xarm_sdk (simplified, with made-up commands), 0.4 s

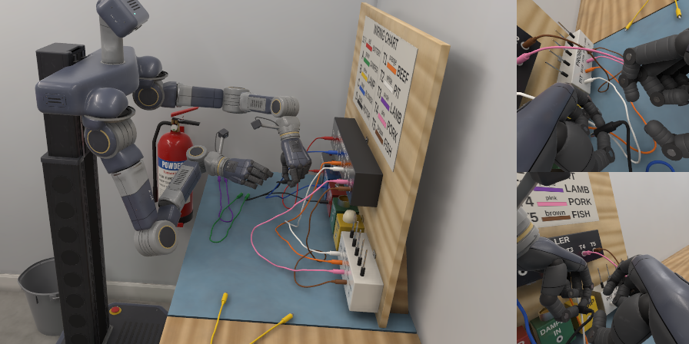R 508 -74 185, 92 8 -39, 28 -82 50, 12, tips 17 28 107, 17 66 108, 7 44 74, -10 40 66, -21 39 59. L 564 -64 160, -1 3 -100, -39 92 3, 0, tips 18 -36 105, 19 -56 108, 6 -45 62, -10 -43 56, -22 -41 51. Base. Camera 465 -1362 786, 0 91 -41, 100 3 7
right.set_servo_cartesian([508.3, -74.3, 185.5, 128.1, -50.8, 63.8])
right.set_gripper_position(104)
right.move_thumb(17.3, 28.2, 106.7)
right.move_index(17.3, 66.0, 107.9)
right.move_middle(6.7, 43.9, 73.9)
right.move_ring(-9.7, 40.3, 66.2)
right.move_little(-21.0, 39.3, 59.4)
left.set_servo_cartesian([563.9, -63.7, 160.5, 178.2, 0.2, -157.0])
left.set_gripper_position(0)
left.move_thumb(17.7, -36.4, 105.4)
left.move_index(18.6, -56.5, 107.8)
left.move_middle(6.3, -45.3, 62.3)
left.move_ring(-10.1, -43.2, 56.0)
left.move_little(-21.7, -41.2, 51.2)
base.move(0.0, 0.0, 0.0)

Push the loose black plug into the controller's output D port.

right.set_servo_cartesian([524.2, -73.4, 178.6, 146.8, -61.6, 45.8])
right.set_gripper_position(108)
right.move_thumb(17.2, 28.3, 106.8)
right.move_index(17.0, 66.5, 107.7)
right.move_middle(6.6, 44.0, 74.0)
right.move_ring(-9.8, 40.6, 65.5)
right.move_little(-20.8, 39.3, 59.4)
left.set_servo_cartesian([563.8, -63.7, 160.6, 178.2, 0.2, -157.0])
left.set_gripper_position(4)
left.move_thumb(19.9, -51.8, 96.8)
left.move_index(22.0, -40.5, 97.9)
left.move_middle(6.3, -45.3, 62.2)
left.move_ring(-10.4, -42.7, 56.1)
left.move_little(-21.0, -40.4, 51.8)
base.move(0.1, 0.0, 0.0)
